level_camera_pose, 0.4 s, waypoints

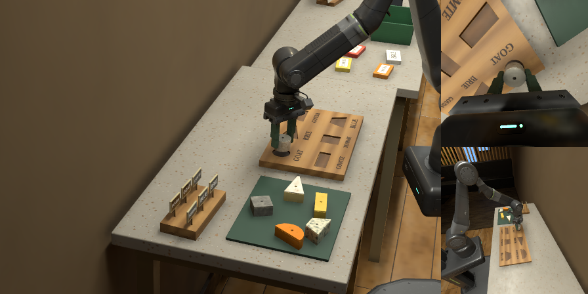R 195 931 1768, 0 100 0, -78 0 -62, 45. Base. Camera 991, 1 48 88, 100 -3 0
R549733692500600500422500438045 B500500500

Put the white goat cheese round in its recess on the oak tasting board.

R548736692500600500422500438042
